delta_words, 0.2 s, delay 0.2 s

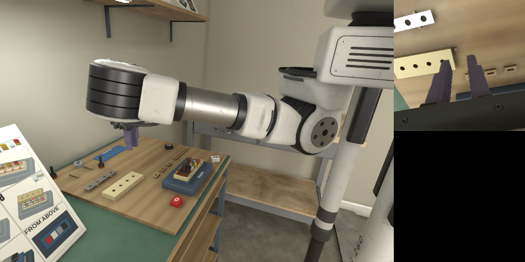R -207 331 708, 1 100 0, 37 0 93, 22. Base. Camera 450, 2 36 93, 100 -5 0

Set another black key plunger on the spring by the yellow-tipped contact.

R left 99 down 8 away 19 tipaway 0 B500500500
